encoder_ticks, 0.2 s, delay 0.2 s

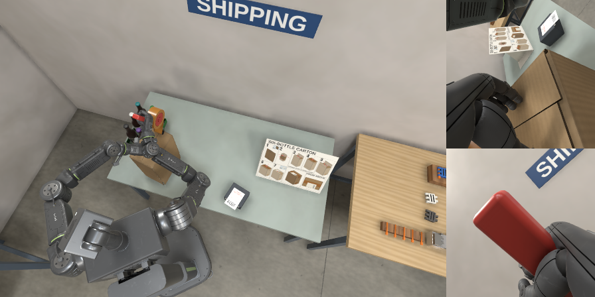R joints 29 28 -25 117 -35 -51 132, 618 -192 1306, 90 44 7, 39 -86 34, 0, tips -1 30 98, 16 27 67, 4 26 67, -8 23 66, -17 31 69. L joints 82 10 -93 77 108 -45 -70, 512 -136 1083, 32 -21 -92, 48 88 -4, 64, tips 10 -1 104, 17 -79 106, 3 -77 105, -10 -79 102, -23 -79 90. Torso joints 867. Base. Camera -156 -304 2370, 37 -16 -91, -40 -92 0
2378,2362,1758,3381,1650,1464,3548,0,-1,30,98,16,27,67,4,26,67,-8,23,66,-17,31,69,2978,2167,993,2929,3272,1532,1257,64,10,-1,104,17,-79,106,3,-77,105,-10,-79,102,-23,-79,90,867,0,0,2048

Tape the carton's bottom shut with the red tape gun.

2375,2354,1752,3387,1642,1455,3546,0,1,36,97,16,27,62,4,25,62,-8,21,56,-14,32,67,2965,2165,997,2916,3280,1530,1240,47,13,-12,105,17,-72,106,3,-75,105,-10,-79,102,-23,-79,90,866,0,0,2048
